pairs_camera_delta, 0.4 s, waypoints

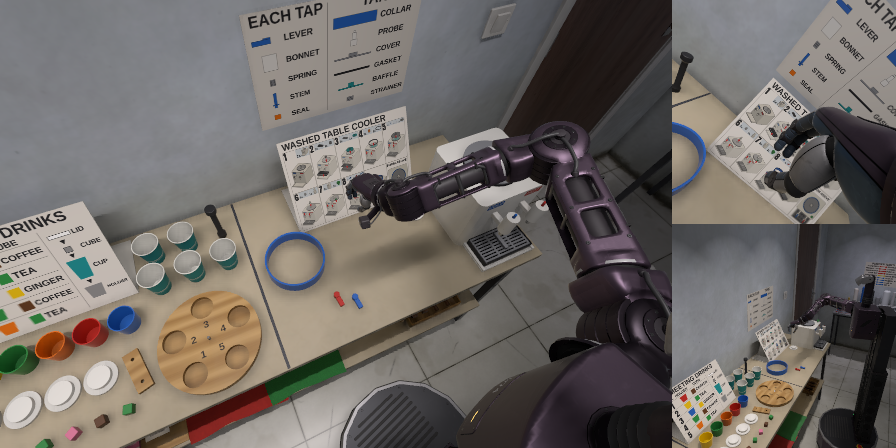R 49 -54 843, -16 38 91, -46 -84 27, 24, tips 13 21 105, 20 58 105, 5 58 105, -8 34 56, -18 33 50. Base. Camera 988, 2 -53 -85

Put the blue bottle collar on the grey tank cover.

position x=-64 y=+103 z=+70 rotation rx=+6.1 ry=-5.5 rz=-3.5 grip=-1 thumb thumb_x=+0 thumb_y=+0 thumb_z=+0 index index_x=+0 index_y=+0 index_z=+0 middle middle_x=+0 middle_y=+0 middle_z=+0 ring ring_x=+0 ring_y=+0 ring_z=+0 little little_x=+1 little_y=+0 little_z=-1 | base forward=+0 left=+0 turn_left=+0.0
